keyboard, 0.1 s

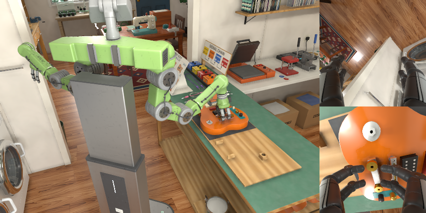R 358 877 1265, 14 99 1, -12 0 99, 32, tips 19 -24 130, 18 24 131, -18 24 130, -18 -24 131. L -858 661 1596, -6 84 54, -47 45 -76, 126, tips 18 74 147, 18 -74 147, -18 -74 147, -18 74 147. Base. Camera 966, -3 52 85, 100 5 0

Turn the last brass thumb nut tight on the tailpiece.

R> a2 w3 q12 x1
